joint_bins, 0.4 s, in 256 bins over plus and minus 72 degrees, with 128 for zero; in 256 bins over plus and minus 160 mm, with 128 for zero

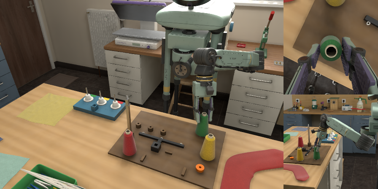R joints -90 103 63 121 81 96 -61, 619 198 997, 30 14 -94, 45 -89 0, 39. Torso joints 603. Base. Camera 1388 294 1576, -76 -37 -53, -42 91 -3

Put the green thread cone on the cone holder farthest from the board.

134 137 119 122 117 134 128 64 128 128 128 128
